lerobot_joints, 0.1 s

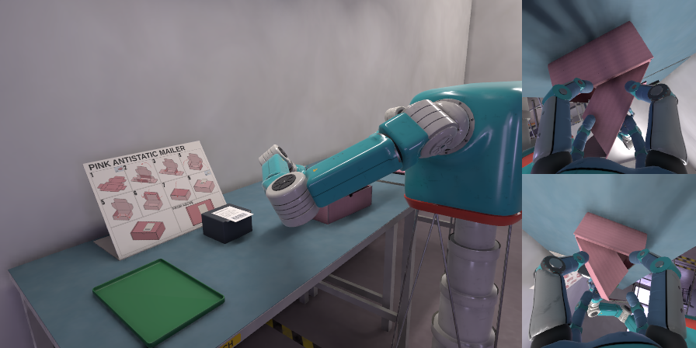R joints 41 55 -36 119 84 -64 -89, 427 -135 954, 18 66 -73, -87 46 21, 78, tips 0 -44 123, 44 0 123, 0 47 123, -45 0 123. L joints 38 54 -37 101 -76 62 53, 459 166 914, 5 -79 -62, 95 23 -22, 63, tips 0 38 123, 37 0 123, 0 -39 124, -41 0 124. Torso joints 437. Base. Camera -279 1022 1282, 73 -63 -27, -67 -74 -5
{"right_j1.pos": 41.5, "right_j2.pos": 55.1, "right_j3.pos": -36.0, "right_j4.pos": 119.4, "right_j5.pos": 83.8, "right_j6.pos": -64.2, "right_j7.pos": -89.2, "right_grip.pos": 62, "right_thumb_x.pos": 0.0, "right_thumb_y.pos": -44.2, "right_thumb_z.pos": 122.7, "right_index_x.pos": 44.0, "right_index_y.pos": 0.0, "right_index_z.pos": 122.9, "right_middle_x.pos": 0.0, "right_middle_y.pos": 47.3, "right_middle_z.pos": 123.1, "right_ring_x.pos": -44.9, "right_ring_y.pos": 0.0, "right_ring_z.pos": 123.4, "left_j1.pos": 38.4, "left_j2.pos": 54.0, "left_j3.pos": -37.0, "left_j4.pos": 100.6, "left_j5.pos": -75.5, "left_j6.pos": 61.6, "left_j7.pos": 52.8, "left_grip.pos": 50, "left_thumb_x.pos": 0.0, "left_thumb_y.pos": 37.6, "left_thumb_z.pos": 123.4, "left_index_x.pos": 37.4, "left_index_y.pos": 0.0, "left_index_z.pos": 123.1, "left_middle_x.pos": 0.0, "left_middle_y.pos": -38.9, "left_middle_z.pos": 123.6, "left_ring_x.pos": -40.8, "left_ring_y.pos": 0.0, "left_ring_z.pos": 123.5, "t1.pos": 437.3, "forward.pos": 0.0, "left.pos": 0.0, "turn_left.pos": 0.0}

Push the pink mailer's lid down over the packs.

{"right_j1.pos": 55.2, "right_j2.pos": 55.3, "right_j3.pos": -39.6, "right_j4.pos": 125.1, "right_j5.pos": 82.1, "right_j6.pos": -79.3, "right_j7.pos": -65.3, "right_grip.pos": 60, "right_thumb_x.pos": 0.0, "right_thumb_y.pos": -44.4, "right_thumb_z.pos": 122.7, "right_index_x.pos": 44.7, "right_index_y.pos": 0.0, "right_index_z.pos": 122.9, "right_middle_x.pos": 0.0, "right_middle_y.pos": 44.1, "right_middle_z.pos": 123.3, "right_ring_x.pos": -44.2, "right_ring_y.pos": 0.0, "right_ring_z.pos": 123.0, "left_j1.pos": 38.6, "left_j2.pos": 53.9, "left_j3.pos": -37.3, "left_j4.pos": 100.3, "left_j5.pos": -75.6, "left_j6.pos": 61.8, "left_j7.pos": 53.1, "left_grip.pos": 51, "left_thumb_x.pos": 0.0, "left_thumb_y.pos": 38.1, "left_thumb_z.pos": 123.2, "left_index_x.pos": 38.1, "left_index_y.pos": 0.0, "left_index_z.pos": 123.0, "left_middle_x.pos": 0.0, "left_middle_y.pos": -40.8, "left_middle_z.pos": 123.8, "left_ring_x.pos": -33.2, "left_ring_y.pos": 0.0, "left_ring_z.pos": 122.5, "t1.pos": 437.2, "forward.pos": 0.1, "left.pos": 0.0, "turn_left.pos": 0.0}
